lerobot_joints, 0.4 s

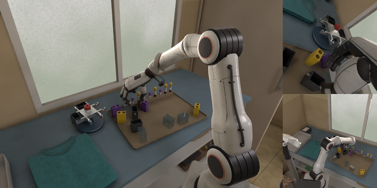R joints 41 21 101 34 59 -127, 595 -280 119, 14 -11 -98, 80 59 4, 43, tips 22 34 177, 34 99 178, 9 99 178, -14 57 94, -30 55 85. Torso joints 512. Base. Camera 121 467 709, 42 -74 -52, -87 -50 1
{"j1.pos": 40.6, "j2.pos": 21.1, "j3.pos": 100.9, "j4.pos": 34.1, "j5.pos": 59.0, "j6.pos": -126.6, "grip.pos": 32, "thumb_x.pos": 21.7, "thumb_y.pos": 34.0, "thumb_z.pos": 176.9, "index_x.pos": 33.8, "index_y.pos": 98.7, "index_z.pos": 177.9, "middle_x.pos": 9.1, "middle_y.pos": 98.6, "middle_z.pos": 178.2, "ring_x.pos": -13.8, "ring_y.pos": 56.8, "ring_z.pos": 94.1, "little_x.pos": -29.9, "little_y.pos": 55.4, "little_z.pos": 84.6, "t1.pos": 512.2, "forward.pos": 0.0, "left.pos": 0.0, "turn_left.pos": 0.0}

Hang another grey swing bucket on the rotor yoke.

{"j1.pos": 41.0, "j2.pos": 21.3, "j3.pos": 101.5, "j4.pos": 34.3, "j5.pos": 57.9, "j6.pos": -126.5, "grip.pos": 32, "thumb_x.pos": 21.8, "thumb_y.pos": 33.8, "thumb_z.pos": 176.9, "index_x.pos": 33.8, "index_y.pos": 98.5, "index_z.pos": 177.9, "middle_x.pos": 9.1, "middle_y.pos": 98.6, "middle_z.pos": 178.1, "ring_x.pos": -13.9, "ring_y.pos": 57.0, "ring_z.pos": 94.1, "little_x.pos": -29.5, "little_y.pos": 55.3, "little_z.pos": 84.6, "t1.pos": 512.2, "forward.pos": 0.1, "left.pos": 0.0, "turn_left.pos": 0.0}
